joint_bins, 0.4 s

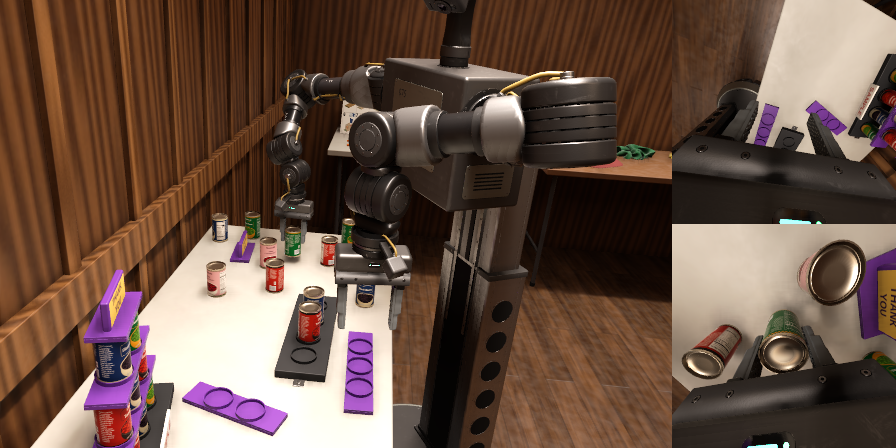R joints 73 71 -122 125 -50 -30 -105, 274 -423 76, 0 0 -100, 86 -50 0, 52. L joints 119 61 -125 127 -75 6 45, 400 400 297, 0 0 -100, 95 -30 0, 69. Torso joints 807. Base. Camera 726 1064 750, -34 -86 -37, -94 35 6

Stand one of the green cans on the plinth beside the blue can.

127 63 133 150 91 108 226 97 128 128 128 128 128 128 128 160 128 128 128 128
